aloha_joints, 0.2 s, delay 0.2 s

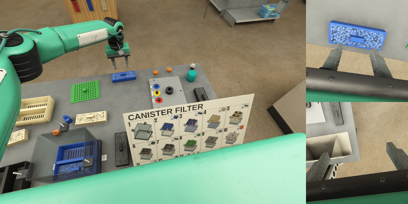R joints -3 124 16 103 126 -93 20, 457 -472 464, 0 0 -100, 0 -100 0, 110. L joints 89 5 -111 49 -77 74 44, 749 38 94, -1 1 -100, -2 100 1, 54. Torso joints 653. Base. Camera 125 -16 632, 55 -11 -83, -19 -98 0
[1.561, 0.086, -1.931, 0.860, -1.336, 1.299, 0.762, 0.49, -0.045, 2.168, 0.283, 1.792, 2.202, -1.628, 0.342, 1.00, 0.653, 0.000, 0.000, 0.000]

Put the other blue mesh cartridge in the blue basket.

[1.525, 0.085, -1.942, 0.864, -1.354, 1.264, 0.771, 0.49, -0.046, 2.168, 0.283, 1.792, 2.202, -1.628, 0.342, 1.00, 0.653, 0.000, 0.000, 0.000]
